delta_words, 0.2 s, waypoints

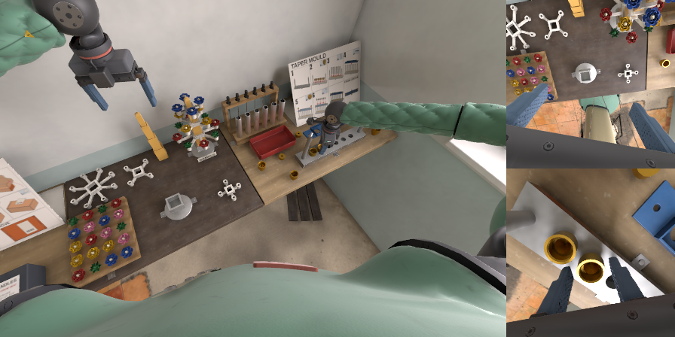R 312 789 597, 0 100 -1, 16 1 99, 49. L -311 375 422, 0 100 0, 99 0 12, 110. Base. Camera 839, 0 85 52, 100 0 0

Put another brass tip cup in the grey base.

R left 3 up 28 away 3 tipaway 0 L right 0 B500500500
